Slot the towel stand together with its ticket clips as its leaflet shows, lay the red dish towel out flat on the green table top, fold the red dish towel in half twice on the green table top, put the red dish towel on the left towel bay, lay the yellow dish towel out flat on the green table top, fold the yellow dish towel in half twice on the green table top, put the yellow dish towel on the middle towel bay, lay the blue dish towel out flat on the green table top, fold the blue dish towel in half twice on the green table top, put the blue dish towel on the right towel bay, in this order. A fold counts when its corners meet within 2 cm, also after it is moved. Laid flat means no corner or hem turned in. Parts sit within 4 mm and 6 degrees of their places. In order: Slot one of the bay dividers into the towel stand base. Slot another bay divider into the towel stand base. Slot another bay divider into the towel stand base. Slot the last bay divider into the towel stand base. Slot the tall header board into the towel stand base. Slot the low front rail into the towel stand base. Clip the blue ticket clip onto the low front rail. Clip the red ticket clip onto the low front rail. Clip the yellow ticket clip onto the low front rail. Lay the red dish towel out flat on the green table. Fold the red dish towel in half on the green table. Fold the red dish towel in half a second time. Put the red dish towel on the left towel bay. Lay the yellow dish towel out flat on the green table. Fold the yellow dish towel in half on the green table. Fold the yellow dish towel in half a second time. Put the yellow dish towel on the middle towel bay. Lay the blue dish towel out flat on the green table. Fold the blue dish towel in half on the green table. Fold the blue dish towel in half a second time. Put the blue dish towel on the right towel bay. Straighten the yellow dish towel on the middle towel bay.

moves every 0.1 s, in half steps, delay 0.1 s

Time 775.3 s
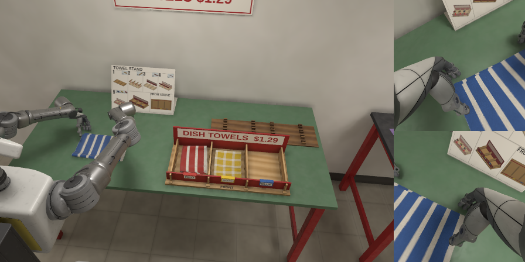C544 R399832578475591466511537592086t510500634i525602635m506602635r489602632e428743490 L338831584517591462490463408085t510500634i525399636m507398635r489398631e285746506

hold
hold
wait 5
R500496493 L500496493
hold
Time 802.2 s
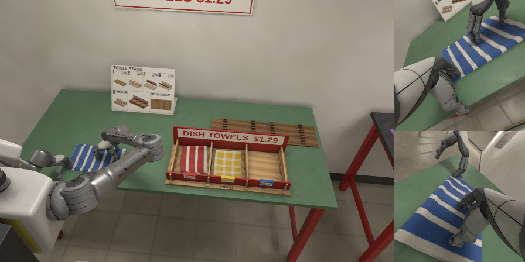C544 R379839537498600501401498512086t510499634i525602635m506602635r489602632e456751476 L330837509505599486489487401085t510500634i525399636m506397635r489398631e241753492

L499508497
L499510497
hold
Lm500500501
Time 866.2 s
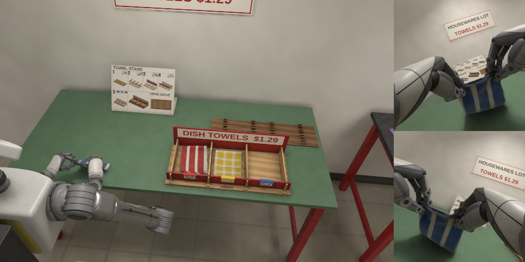C544 R374808506471566569508429570001t516537636i528553635m506555637r489551632e466801418 L349808509543566562492571430001t516464635i525447636m507445637r489448632e241782476

R507438548478502501500t503523492e506458577 L505436547478500501500t503477492e499438538
R507438548480502502500t503523492e505452579 L505438547480500502500t503477492e501436538
R506438550480500502500t503523492 L507438548482500503500t503477492e502436536
R506440550483500502500t503523492i497487495 L506440550485500503500t503477492e503436532
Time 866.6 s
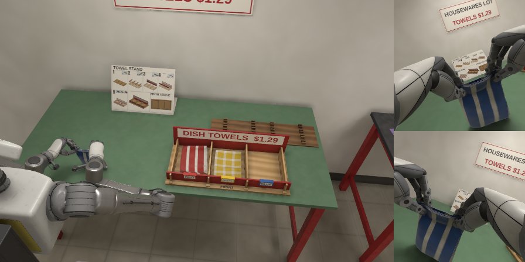C544 R375796516470576558509442581001t516537636i525554636m506554636r489551632e468792434 L350796519542576550490558419001t516464635i525447635m506445636r489448632e240769484

R506442550486500501500t503523492 L505440551486498501500t503477492e502434529
R508442551487500502500t503523492 L506442550487498502500t503477492e501436526
R508444551487502502500t503524492 L506444550489500503500t503477492e503438523
R508448551490502501500t503524492i495490496 L507448552490500501500t503477492e505442519
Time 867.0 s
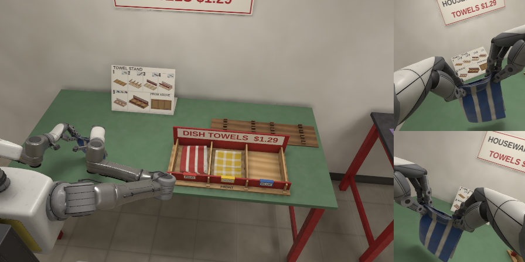C544 R376784527468582548509452587000t516537636i527552635m506555636r489551632e468780448 L352784530541582541490548413001t516464635i525447635m506445636r489448632e240755490

R508456551493500500500t503524492 L505456551491500499500t503477492e507450516
R507464548493500500500t503524492 L505462547493500500500t503477492
R506472545495500501500t503524492i497489495 L505470547t503477492
R506476545497500501500t503524492 L505476547497500501500t503477492
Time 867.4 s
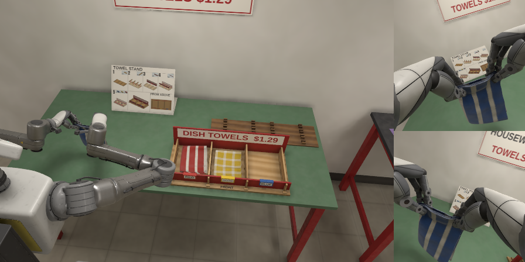C544 R377776537468584543510458590001t516537636i525553635m506554636r489551632e468769458 L353776540540585535489542410001t516464635i525447635m506445636r489448632e241744494

R506482545497500501500t503524492 L506482545496500500500t503477492
R507482543497500501500t503523492 L506482542t503477492e513476510
R507482541t503523492 L505484540497500501500t503477492e511478509
R504486532498500499500t503523492 L503486532t503477492
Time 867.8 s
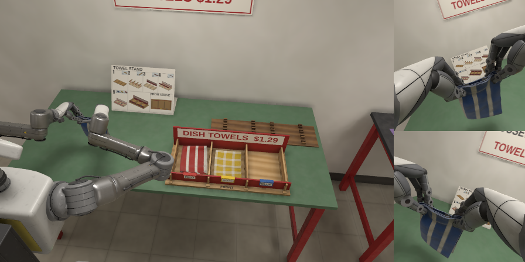C544 R379771549468586540510462592000t516537636i526554635m506554636r489551632e466764462 L354771551540586532489539409001t516464635i525447635m506445636r489448632e243739496

R502490520t503523492 L501490522t503477492
R501494510t503523492 L500492512500498500500t503477492
Rt503523492 Lt503477492
R501496498t503523492i496488495 Lt503477492
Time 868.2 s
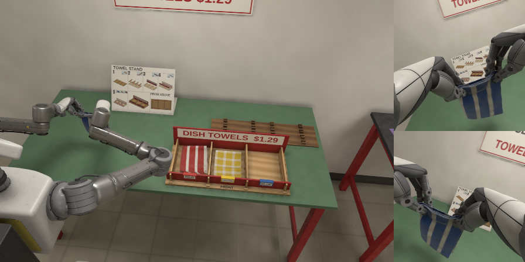C544 R379769554468587538510463592000t516537636i526554635m506554636r489551632e465762465 L355769557540586531489538408001t516464635i525447635m506446636r489448632e245737497

Rt503523492 Lt503477492
Rt503523492 Lt503477492
Rt503523492 Lt503477492
Rt503523492 Lt503477492
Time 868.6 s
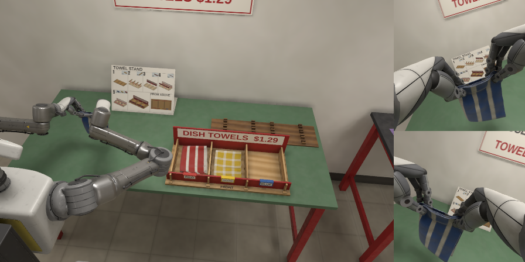C544 R379769554468586539510462592000t516537636i525554636m506554636r489551632e465762465 L355769557540586531489538408001t516464635i525447635m506446636r489448632e245737497

Rt503523492 Lt503477492
Rt503523492 Lt503477492
R499498497t503523492 Lt503477492
Rt503523492 Lt503477492
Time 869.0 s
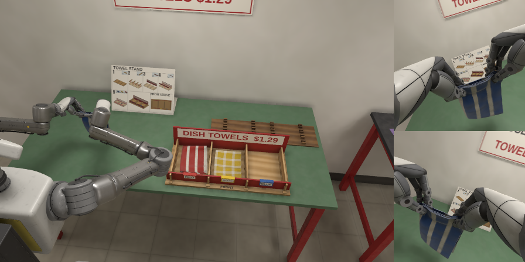C544 R379769554468586539510462592000t516537636i525554636m506554636r489551632e465762465 L355769557540586531489538408001t516464635i525447635m506446636r489448632e245737497

Rt503523492 Lt503477492
Rt503523492 Lt503477492
Rt503523492 Lt503477492
Rt503523492 Lt503477492 B500496500
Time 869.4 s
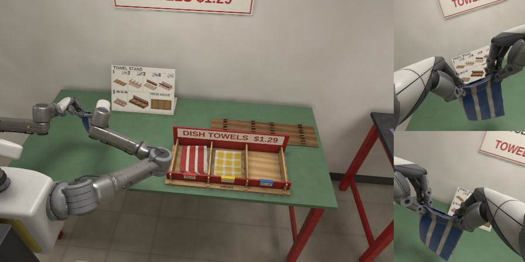C544 R379769555468586539510462592000t516537636i525554636m506554636r489551632e465762465 L355769557540586531489538408001t516464635i525447635m506446636r489448632e245737497

Rt503523492 Lt503477492 B500491500
Rt503523492 L502498497t503477492 B500486500
Rt503523492 Lt503477492 B500481500
Rt503523492 Lt503477492 B500476500
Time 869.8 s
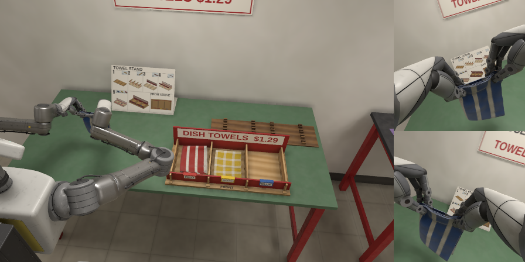C544 R381769554468586539510462592000t516537636i525554636m506554636r489551632e468762464 L357769557540586531490538408001t516464635i525447635m506446636r489448632e248737497

Rt503523492 Lt503477492 B499471501
Rt503523492 Lt503477492 B499466501
Rt503523492 Lt503477492 B499461500
Rt503523492 L502498497t503477492 B500457500
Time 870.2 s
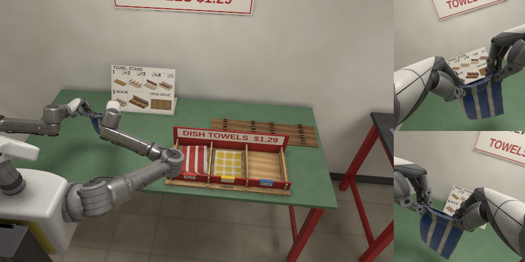C544 R394769553468586539510462592000t516537636i525554636m506554636r489551632e480762463 L369769555540586531490538408001t516464635i525447635m506446636r489448632e260737495

Rt503523492 Lt503477492 B500453500
Rt503523492 Lt503477492 B499449500
Rt503523492 Lt503477492 B499445500
Rt503523492 Lt503477492 B499442501
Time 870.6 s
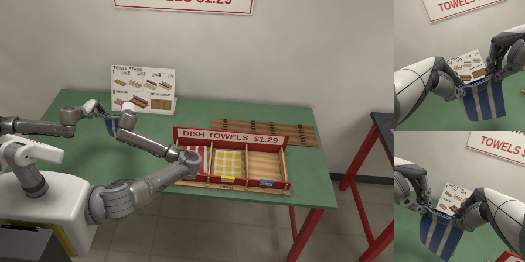C544 R414769550468586539510462592000t516537636i525554636m506554636r489551632e500762460 L389769553540586531490538408001t516464635i525447635m506446636r489448632e280737492

Rt503523492 Lt503477492 B500438501
Rt503523492 Lt503477492 B499435501
Rt503523492 Lt503477492 B499433500
Rt503523492 Lt503477492 B499431500
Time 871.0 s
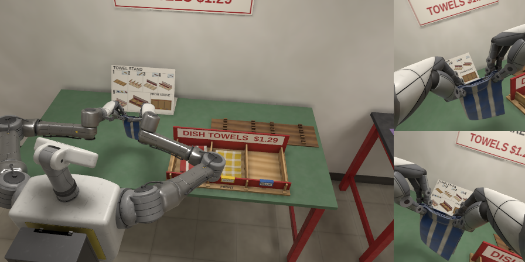C544 R439769547468586539510462592000t516537636i525554636m506554636r489551632e526762458 L415769549540586531490538408001t516464635i525447635m506446636r489448632e306737489

Rt503523492 Lt503477492 B499429500
Rt503523492 Lt503477492 B499427501
Rt503523492 Lt503477492 B499426501
Rt503523492 Lt503477492 B499426501
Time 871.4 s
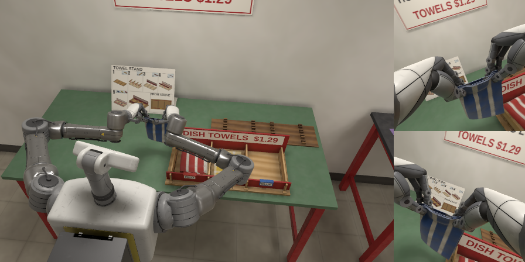C544 R470769543468586539510462592000t516537636i525554636m506554636r489551632e556762454 L445769545539586531490538408001t516464635i525447635m506446636r489448632e336737485

Rt503523492 Lt503477492 B499425500
Rt503523492 Lt503477492 B499424500
Rt503523492 Lt503477492 B499424501
Rt503523492 Lt503477492 B499426501
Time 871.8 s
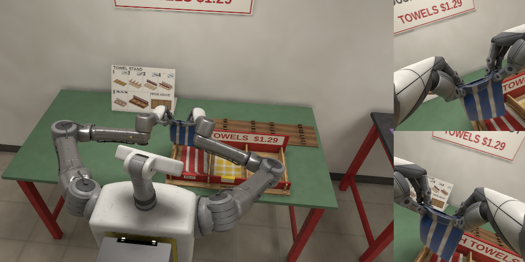C544 R502769539468586539509462592000t516537636i525554636m506554636r489551632e588762450 L477769541539586531490538408001t516464635i525447635m506446636r489448632e368737481

Rt503523492 Lt503477492 B500426500
Rt503523492 Lt503477492 B500427500
Rt503523492 Lt503477492 B499429501
Rt503523492 Lt503477492 B499431501
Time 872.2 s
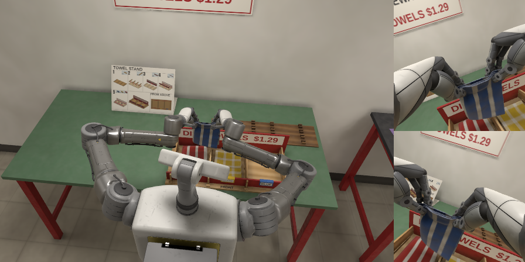C544 R533769535468586539509462592000t516537636i525554636m506554636r489551632e619762446 L509769538539586531490538408001t516464635i525447635m506446636r489448632e400737477

Rt503523492 Lt503477492 B499433501
Rt503523492 Lt503477492 B499436500
Rt503523492 Lt503477492 B499439500
Rt503523492 Lt503477492 B499442500
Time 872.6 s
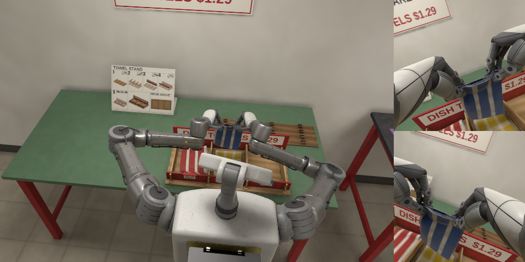C544 R562769532467586538509462592000t516537636i525554636m506554636r489551632e648762443 L538769534539586532490538408001t516464635i525447635m506446636r489448632e428737473

Rt503523492 Lt503477492 B499445501
Rt503523492 Lt503477492 B500449501
Rt503523492 Lt503477492 B500453500
Rt503523492 Lt503477492 B499458500
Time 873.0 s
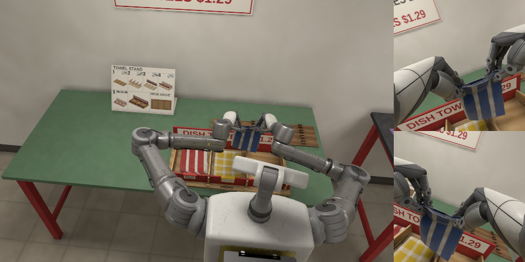C544 R585769529467586538509462592000t516537636i525554636m506554636r489551632e672762441 L561769531539586532491538408001t516464635i525447635m506446636r489448632e452737470

Rt503523492 Lt503477492 B499462500
R495496497500500500500t503523492 Lt503477492 B500467501
R497498498t503523492 Lt503477492 B500471501
Rt503523492 Lt503477492 B500476500
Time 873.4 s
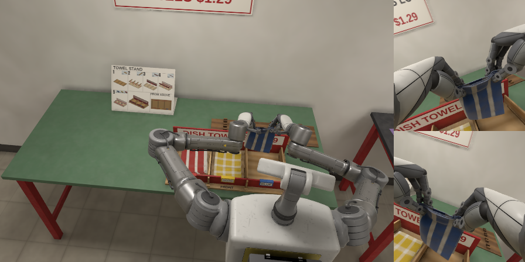C544 R602769527467586538509462592000t516537636i525554636m506554636r489551632e688762439 L578769529539586532491538408001t516464635i525447635m506446636r489448632e468737468

Rt503523492 Lt503477492 B500481500
Rt503523492 Lt503477492 B500487500
Rt503523492 Lt503477492 B499492500
Rt503523492 Lt503477492
